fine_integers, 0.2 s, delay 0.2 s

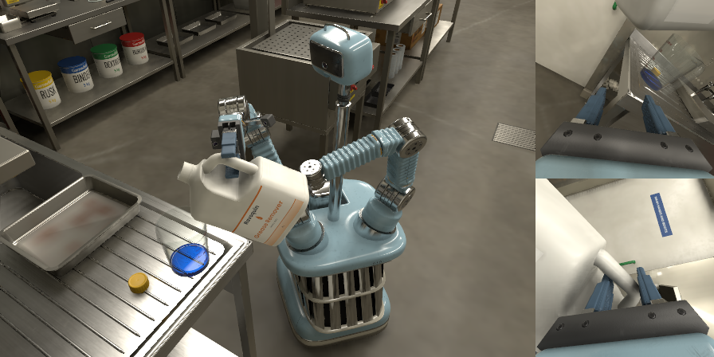R 413 -435 1213, 98 -19 0, -1 -5 100, 43. L 335 -354 913, 59 -77 -25, -63 -63 46, 64. Camera 1083 -486 1704, -77 15 -63, 22 97 -4
41332,-43507,121335,13232,10395,11029,4257,33505,-35435,91252,19546,-4276,11800,6400

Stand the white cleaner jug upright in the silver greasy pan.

41789,-40961,121260,11221,11854,8862,0,37185,-25280,92316,23571,-2890,9083,6400
